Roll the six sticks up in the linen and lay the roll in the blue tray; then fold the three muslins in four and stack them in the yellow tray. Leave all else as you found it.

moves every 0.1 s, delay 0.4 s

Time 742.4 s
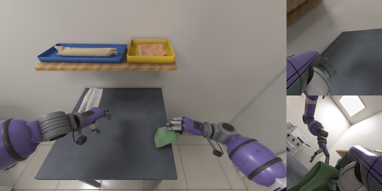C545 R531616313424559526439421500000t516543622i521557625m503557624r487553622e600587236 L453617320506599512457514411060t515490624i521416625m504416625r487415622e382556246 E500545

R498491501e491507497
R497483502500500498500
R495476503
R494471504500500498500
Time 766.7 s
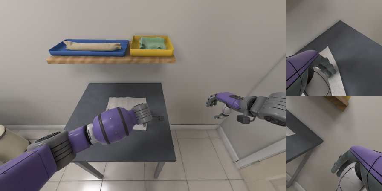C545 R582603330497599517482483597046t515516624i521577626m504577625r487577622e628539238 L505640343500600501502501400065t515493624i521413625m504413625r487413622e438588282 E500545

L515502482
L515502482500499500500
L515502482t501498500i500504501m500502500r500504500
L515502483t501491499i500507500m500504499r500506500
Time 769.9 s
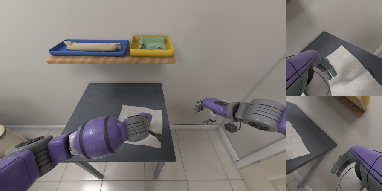C545 R567611326496599513465487593043t515518625i521575626m504577625r487577622e626544244 L505630322500600500474500404052t515486624i521419625m504420625r487419622e425587277 E500545

R458517492498483498500 L473501500499518499500r500504500
R459517493498483498500t500501500i500498500m500499500r500499500 L475502500500517499500t500493500i500504500m500502500r500503500
R458517494497484498500t500503499i500497499r500498500e479514530 L478505500500517500500t500498500i500503500m500503500
R458517494498485498500t500501500i500498500r500499500e476513530 L481507500500517500500t500494499i500503500r500503500
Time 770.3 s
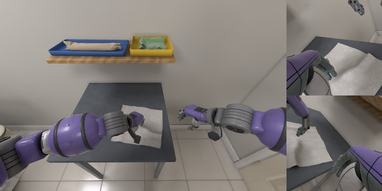C545 R550619323495600508445491583041t515519625i521575626m504575625r487576622e622551254 L494630322499600500451500413048t515484624i521421625m504421625r487421622e411580274 E500545

R456517495498487498500t500503500i500498500r500499500 L482508500499518500500t500501500i500500501m500501500r500501500
R457517497498490499500t500507499i500496499m500498499r500499500 L483509500500517500500t500499500i500500501r500502500
R463515498499492499500t499500500i500501500m500499500 L486508500500515500500t500492499i500505500m500503500
R470512499499494499500i500502500 L490506500500512499500t500501500i500503499e496490503
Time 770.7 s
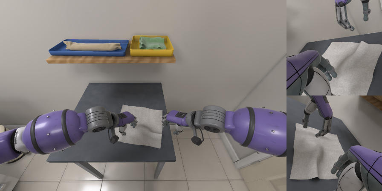C545 R535626320497600504429495570040t515519624i521574626m504574625r487575622e614558265 L484631321500600500432500426042t515480625i521424625m504422625r487424621e400571270 E500545

R483507500500497499500t500496501 L495503500500507499500t500502500
R493503500500499500500 L497501500i500499500
hold
Lt500501500
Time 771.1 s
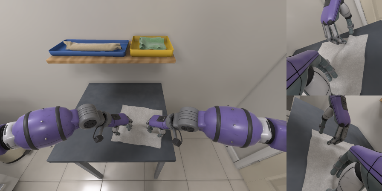C545 R515634318499600500417499555032t515525624i521571625m504573625r487574622e603565277 L476635321500600500415500448037t515477624i521426626m504425625r487426621e396566270 E500545

hold
hold
R500501499 L501502500
R500503498 L501504500
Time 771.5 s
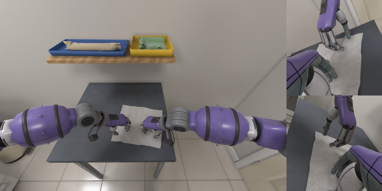C545 R511635318500600500415500553038t515521625i521573625m504573625r487573622e599567279 L475635321501600500412501453037t515479624i521427625m504427625r487427621e396564270 E500545

R499505497 L500505500
R499506496 L499506500
R498507495 L500507500
R498507495 L500507500
R499506496 L500506500
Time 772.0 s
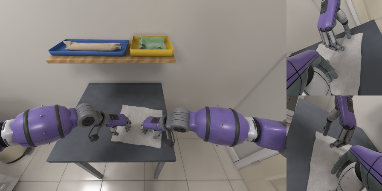C545 R511636318499600500415500553038t515521625i521573625m504573625r487573622e599568279 L475636322501600500412501453037t515479624i521427625m504427625r487427621e396564270 E500545

R499504498 L500504500
L500502500
R500501499 L500501500
hold
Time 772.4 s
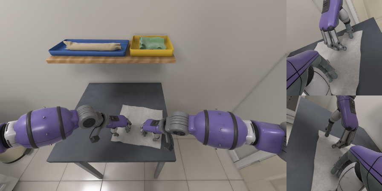C545 R510639316499600500415500553038t515521625i521573625m504573625r487573622e599570278 L475639322501600500412501453037t515479624i521427625m504427625r487427621e397565270 E500545

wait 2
R502501499t500500499 L502501498
R505501497500499500500 L505501496500499500500
R509501496500498500500 L509501493500498500500
R512500495500498500500t500499500 L511501491500497500500
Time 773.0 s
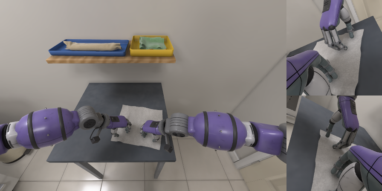C545 R510640315500600500415500553037t515521625i521573625m504573625r487573622e598570278 L475640322501600500412501453037t515479624i521427625m504427625r487427621e397566270 E500545

R512500494500498500500 L512501490
R512501494500497500500t500502500i500499500r500496500 L511501490500498500500
R512501494500497500500t501506500i500496500m500498500r500495500 L512501490500498500500
R513500494500498500500t501508499i500495499e509491496 L512501491500497500500t501500501
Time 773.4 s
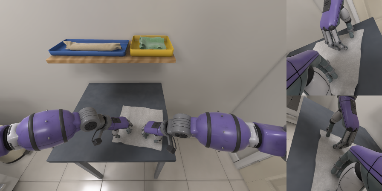C545 R513640314500600500414500551037t515521624i521573625m504573625r487573622e600569277 L477640320501600500413501451037t515480624i521427625m504427625r487427621e397567270 E500545

R512500494500498500500m500497499r500497500 L512501491500497500500i501499500
R512500495500497500500t500502500i500498500m500498500r500497500 L512501490500497500500
R512500495t499493501i500504501m500502500r500505500 L511501490500498500500t502499500
R512500495500498500500m500503501 L511501490500498500500
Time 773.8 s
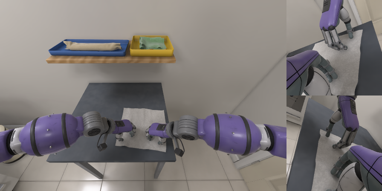C545 R517640312500600500412499548034t515524624i521572625m504573625r487570622e604567274 L481640316501600500414501449037t515480624i521427625m504427625r487427621e398569269 E500545

R512501494499498500500 L512501490500498500500i499501500
R512501494499497500500t500496501i500502500 L512501491500497500500t502499500
R510501495t500496501 L509501493
R508501496500499500500 L507501495500498499500e503502501
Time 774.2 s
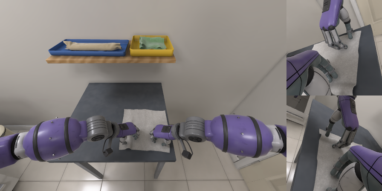C545 R523640309500600501411499545031t515525624i521570625m504571625r487570622e608564272 L487640312500600500416500445038t514480625i522426625m504427625r487427621e400573269 E500545

Le501500501
hold
Lt501499499
hold
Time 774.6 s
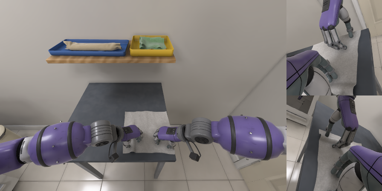C545 R527640307499600500409499543037t515521624i521573625m504573625r487573622e611561269 L491640308500600500418500443037t515479625i521427625m504427625r487427621e402576268 E500545

L500501499
R502501499 L501501498t501500500
R503501498 L502501497t499501500
R504501496 L504501495i501499500
R505501494 L504501494t499503500i501497500m500498500r500498500
R506501493 L504501494t500504501
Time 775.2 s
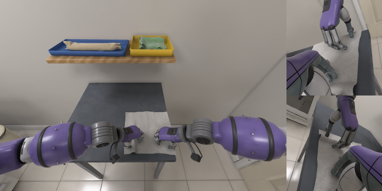C545 R528640306499600500409499542037t515521625i521573625m504573625r487573622e612560269 L492640308501600500418501442036t516478624i521428625m504427625r487427621e403576268 E500545

R506501493t501498500 L504501493i500497500m500498500
R505501493 L504501492
R504501492 L503501491i499500500
R502501490 L502501490i500501500
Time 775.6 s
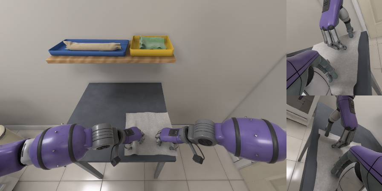C545 R529640305499600500409499542038t515520625i521573625m504573625r487573622e613560267 L493640306501600500418501442038t515479624i521427625m504427625r487426621e403577268 E500545

R501501490t501500500 L501501489i500501500
R501501489 L501501488
R501501489 L500501488t502501500
R501501492 L500501490
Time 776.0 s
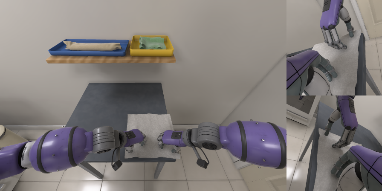C545 R531640302499600500409499542038t515520624i521573625m504573625r487573622e615559264 L494640303501600500418501442043t514482625i521424625m504425625r487425621e403579267 E500545

R500501494 L500501493
Lt501500500
hold
hold
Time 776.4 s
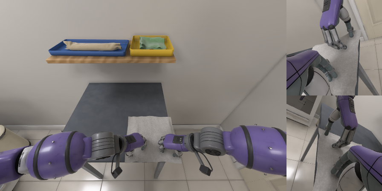C545 R532640298499600500409499542038t515520624i521573625m504573625r487573622e616560261 L495640299501600500418501442042t514482625i521425625m504425625r487425621e403580265 E500545

hold
R500499500 L500499500
R500497500 L500498500
R500495500t500501500 L500495500t501500500
R500493500t499501500 L500493500t500499500
R501492499501501501500 L498491498501499499500t499499500
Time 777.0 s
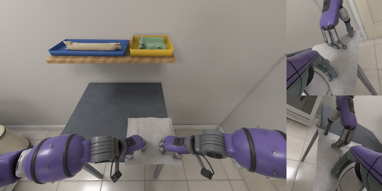C545 R532640296499600500409500542038t515520624i521573625m504573625r487573622e617560261 L495640297501600500418501442042t515482624i521425625m504425625r487425621e402580264 E500545

R503491497502504503500t499498500i500502500m500502500r500502500 L496490496503497497500
R506491494503508505500t500498500 L493488491506494493500
R508490492505512507500i500501500 L491487487508492491500t500503500i500498500m500498500r500497500
R509491491506514508500 L490488485509491490500
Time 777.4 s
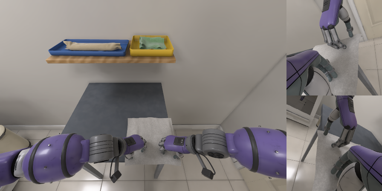C545 R532638296499600500409499542038t516520624i521573625m504573625r487573622e617559260 L495638296501600500418501442042t516482624i521425625m504425625r487425621e402580264 E500545

R509491490506514509500t500497500i500502500m500502500r500503500 L490489485510490489500t500502500r500498500
R509491490506513508500 L491494485510491489500
R509492490507513508500i500502500m500502500 L492501485511491490500
R508497490508512509500 L493505485512491491500
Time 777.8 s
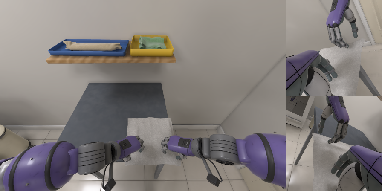C545 R534634294493600505415492551041t515519624i521575625m504575626r487575622e621558252 L492633293509599508424512437042t515482624i521425625m504424625r487424621e397579256 E500545

R507502488509510509500 L494508485512492492500e501506459
R506506486511509508500 L495509485512492492500e504506459
R506508486512508508500 L496509485512492491500
R505509485512508509500 L495509484512492491500
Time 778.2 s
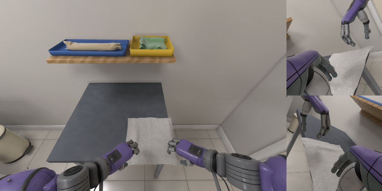C545 R538630290483597516428477566045t515517624i521577625m504577626r487578622e625556239 L489630288522595524436532430046t515483624i521423625m504423625r487422621e391579239 E500545

R505509484512508510500 L495510484512491492500
R504508485512508509500 L495511486513492492500
R504508485512508509500 L496512488513493492500
R504510486512508509500 L497514489514494492500
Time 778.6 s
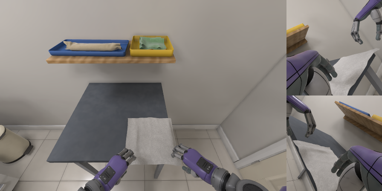C545 R540632286475591533441459570046t515516624i521577625m504577626r487578622e625558229 L487633283529586542450551431046t515484624i521423625m504423625r487422621e393582222 E500545

R504512487513508509500 L497516490514494492500
R504515489514507508500 L498514493513496493500
R504517490514506507500 L499511495510497495500
R502515493512504506500 L500507498
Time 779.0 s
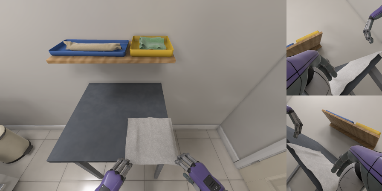C545 R542635280469580551456440567046t515516624i521577625m504577626r487578622e623563222 L485637277533573560464568436046t515484624i521423625m504423625r487422621e397585210 E500545

R501512495509503505500 L500503499502499499500
R501507498505502503500
R500503499
hold
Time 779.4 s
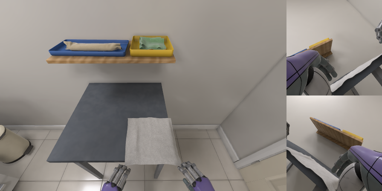C545 R544640276466564568471423557046t515516624i521577625m504577626r487578622e617574216 L484642275535557574476582448046t515484624i521423625m504423625r487422621e403591209 E500545

R500500500
hold
R500500502 L500500502
R499500504 L501499504
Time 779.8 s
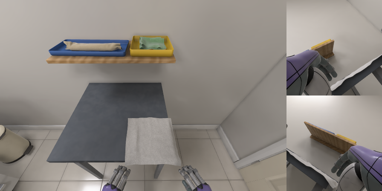C545 R544643274465556575477417551046t515516624i521577625m504577626r487578622e613580214 L484643274535556576477583449046t515484624i521423625m504423625r487422621e404591209 E500545

R498500508 L501498507
R498500510 L501498510
R498500511 L501498512
R498500511 L501498511
R497500511 L501498511
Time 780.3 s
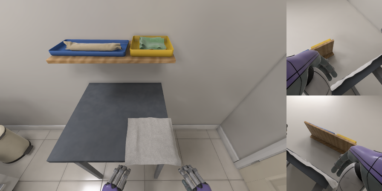C545 R544643275465556575477417551046t515516624i521577625m504577626r487578622e613580214 L484643275535556575477583449046t515484624i521423625m504423625r487422621e404592209 E500545

R497501511 L502499511
R497500511 L503499511
R496500511 L503500511
R496500511 L504500511
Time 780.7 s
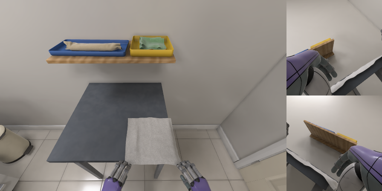C545 R543643279465556575477417551046t515516624i521577625m504577626r487578622e612581216 L485642279535556575477583449046t515484624i521423625m504423625r487422621e405592211 E500545

R496500511 L504500511
R497500511 L504500511
R497500511 L503500511
R497499509 L502499509
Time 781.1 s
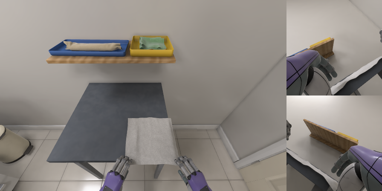C545 R541643284465556575476417551046t515516624i521577625m504577626r487578622e611582217 L486641284535556575477583449046t515484624i521423625m504423625r487422621e405593213 E500545

R498498506 L502498506
R499496502 L501496503
R500496500t500502500i500498500m500498500r500498500 L500495500t500498500i500501500m500501500r500501500
R500496498t500505500r500497500 L500496498t500496500i500502500r500503500
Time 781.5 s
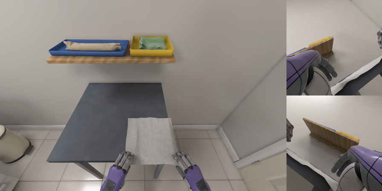C545 R540643288465556575477417551046t515516624i521577625m504577626r487578622e610584219 L487642288535556575477583449046t515484624i521423625m504423625r487422621e407595215 E500545

R500497498t500502500i500499500r500499500 L500499497t500498500i500501500r500501500
R501499497t500502500i500499500m500499500r500495500 L500501497t500499500r500504500
R501501497t501508498i500495499m500497499r500494500 L499503497t500492499i500504500m500502500r500505500
R500502496t500503500i500496500m500496500r500497500 L499503496t500496500i500503500m500504500r500503500
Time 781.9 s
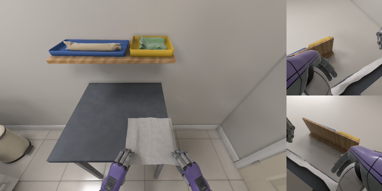C545 R539642290465556575477417551045t515517624i521577625m504577626r487578622e610584219 L488640290535556575477583449045t515483624i521423625m504423625r487422621e407595215 E500545

R500501496t500502500i500499500m500499500r500497500 L499504496t500496500i500504500m500505500r500504500
R501501496t500507499i500496499m500497499r500497500 L500503497i500504500m500505500r500503500
Rt500501500i500497500m500496500r500496500 L500502498t500497500i500504500m500505500r500505500
R501500498t500502501i500497501r500497500 L500501498t500497500i500504500m500505500
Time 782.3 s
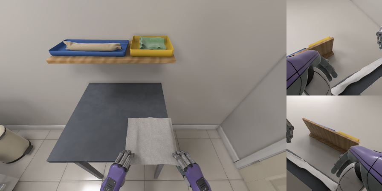C545 R540641289465556575476417551038t515522624i521574625m504575625r487572622e611583219 L488640289535556575477583449040t515479624i521425625m504424625r487427621e407595215 E500545

Rt500501501i500498501m500496501r500496500 L499500498i500501500m500501500r500504500
R500499498i500496500m500495500 Lt500491498i500505499m500502499r500503500
R500499499i500498500m500499500r500496500 L499499499t500497500i500503500m500503500
Rt500508498i500495499m500498499r500496500 Lt500497499i500502500m500501500r500503500
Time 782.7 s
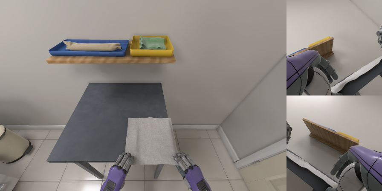C545 R540641288465556575477417551027t515527623i521569624m504570625r487568622e611583218 L487641288535556575477583449030t515475624i521431625m504431625r487431621e407595214 E500545

Rt499500500i500499500r500499500 Lt500503501i500499501r500501500
R500500500t500506498i500496499m500497499r500498500 Lt500501500i500501500m499500500r500502500
Rt500497501i500500501m500500501r501500500 Lt500494499i500504499m500502500r500502500
R501500499t500498500i500501500r500499500 L499500499t500498500i500504500m500503500r500501500
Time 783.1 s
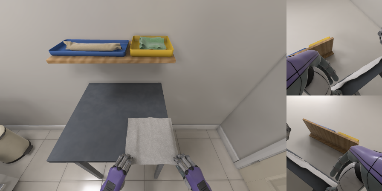C545 R540641287465556575476417551023t515528624i521566625m504566625r487564622e611582218 L487641287535556575477583449019t515468623i521435625m504434625r487435621e407595214 E500545

Rt500506499i500496499m500499500r500498500 Lt500498500i500502500m500501500r500502500
Rt500502501i500498500m500497500r500501500 Lt501491497i500506498m500503499r500503500
Rt500505499i500497499m500498499r500498500 Lt500501500i500501500m500502500r500499500
Rt500497501i500501501m500499500r500501500 Lt500497500i500502500m500501500r500502500
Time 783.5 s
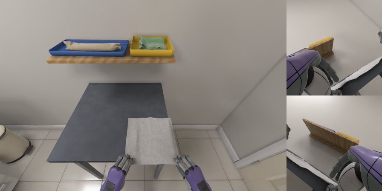C545 R540641287465556575477417551016t515532623i521563625m504564625r488561622e611582218 L487641287535556575477583449018t515469624i521436625m504435625r487438621e406595214 E500545

Rt500498500m500499500 Lt501492497i499505498m500502499r500502500
Rt500498501r500499500 Lt500502502i500500501m500502501r500501500
Rt500501500i500499500r500496500 Lt500503501i500499501m500500501r500502500
Rt501508498i500495498m500498499 Lt499507503i501496502r500499500
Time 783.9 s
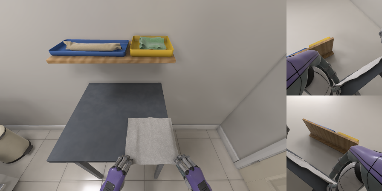C545 R540641287465556575477417551011t515535623i521560624m504562625r488560622e611582218 L487641287535556575477583449009t516464623i521441624m504438625r487439621e406594214 E500545

R500501500t500500501i500499500m500501500r500500499 Lt499502501i500499500m500501500
Rt500506499i500496499m500498500r500498500
Rt501512496i499493498m500496499
Rt499500500i500499500m500497500r500500501 Lt500498500i500501500m500502500r500501500
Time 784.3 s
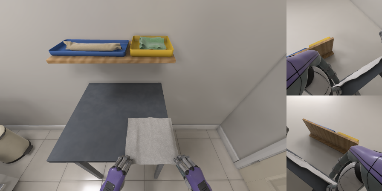C545 R540641287465556575477417551013t515533624i521561626m504561625r488558622e611582218 L487641287535556575477583449009t516464624i521441625m504439625r487442621e406594214 E500545

Rt500498501m500501500r500498500 Lt500496499m500501500r500505500
R501500499t501505498i500497499m500500499 L500501499t500499500i500500501m500501500r500501500
Rt502516494i500491497m500496498 Lt500497499i500501500r500503500
Rt499496502i500502501m500501501r500502500 Lt500501500i500502500m500501500r500499500
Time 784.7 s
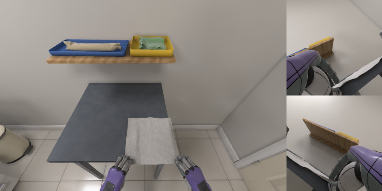C545 R540641287465556575477417551000t516542622i521555624m504558624r488556622e611582218 L487641287535556575477583449010t515465625i521441625m504440625r487440621e406594214 E500545

Rt499495502i500502501r500501500 Lt500499500i500503500m500502500r500501500
Rt501503499i499496499m500500501r500498500 L499500500t500497501i500505500m500505500r500505500
R500501500t502516493i499490496m500495498 Li500506500m500505500r500505500
Rt502519492i499489496m500494498 Lt500495500i500506500m500505500r500505500
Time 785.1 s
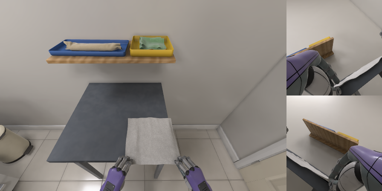C545 R541641287465556575477417551000t516544622i521555624m504557623r488555622e611582218 L487641286535556575477583449006t515462624i521442625m504442625r487444622e406594214 E500545

Rt500493502i500503501m500498501r500496500 Lt500493500i500506499m500505500r500505500
Rm500498501r500495500 L500501500i500506498m500505500r500505500
Rm500497501r500495500 Lt500493498i500505498m500501499
Rt500497501m500496500r500496500 Lt501484495i499511496m501506498
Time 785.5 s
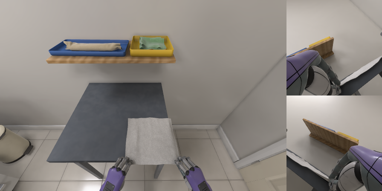C545 R541642287465556575477417551000t515544622i520555624m504556624r488554622e611582218 L487641286535556575477583449000t515460625i521447626m504447625r487448622e406594214 E500545

Rm500495500 Lt502476491i498516494m501508496
Rm500495500 Lt503472488i497519492m501510495
Rm500497500r500502500 Lt503471488
Rt501510497i500495498m500499498r500502500 Li496517493m500509496
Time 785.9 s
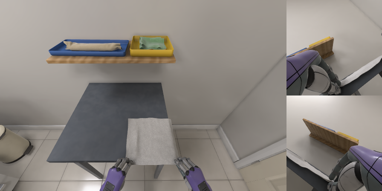C545 R541642287465556575477417551003t515538624i520557625m504553625r488549622e611582218 L486642286535556575477583449000t515459626i522448626m504448626r487453622e406594214 E500545

Rt502518493i500490496m501497497r500501500
Rt502522491i500488496m501495497
hold
hold
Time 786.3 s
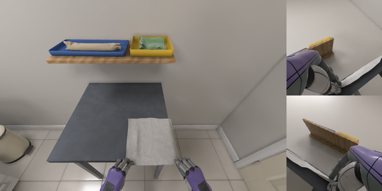C545 R541642287465556575477417551001t515537624i521557625m504548625r488548622e611582218 L487642286535556576477583449000t515459626i523450626m505450626r487453622e406594214 E500545

hold
Ri499490496
Rr500499500
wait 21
Lt503471488
hold
hold
hold
hold
hold
hold
hold
R500498501500499499500 L499499501498501501500
R501496501499498499500 L499497501
R501494502497498498500 L499495502497501502500m502508496
R501492503496498498500 L500493503496502501500
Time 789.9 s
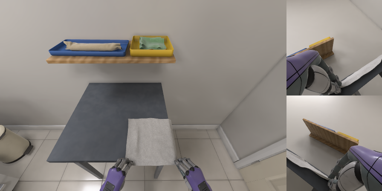C545 R541642287465556575477417551000t517543623i522554624m504549625r488547622e611582218 L487641286535556576477583450000t515459626i523450626m503451626r487453622e406594214 E500545

R501491505495498499500 L499491505495503500500
R501489506494498501500 L499489507494502499500
R500488507493498503500 L499487508493502498500t502471488
R501487508492498504500 L499487508492502496500
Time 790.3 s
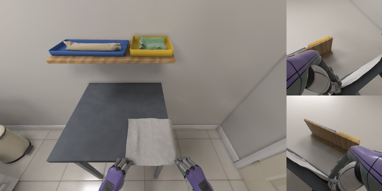C545 R541641287464557574475418552000t517543623i522554624m504549625r488547622e613580219 L486641287535558574475582448000t515459626i523450626m503452626r487453622e405593214 E500545

R501487509492498504500 L498486509492502495500
R501487509492498505500 L498487509492502495500
R501487509492498505500 L499487509492502496500
R501487510491498505500 L499487510492502496500
